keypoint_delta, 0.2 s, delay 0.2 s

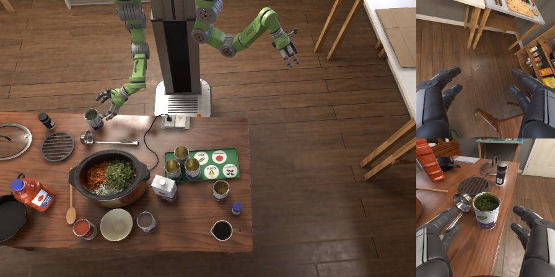R -553 1418 882, -81 50 -31, -36 0 93, 99, tips 18 -58 147, 18 57 147, -18 57 147, -18 -57 147. L 443 1249 1086, 61 70 -37, -15 -35 -92, 91, tips 18 54 146, 18 -53 147, -18 -54 147, -18 54 146. Base. Camera 1551, 0 90 45, 100 -1 0

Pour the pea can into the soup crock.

R492509497 L500500500501501504500498496t500500500m500500500 B500500500
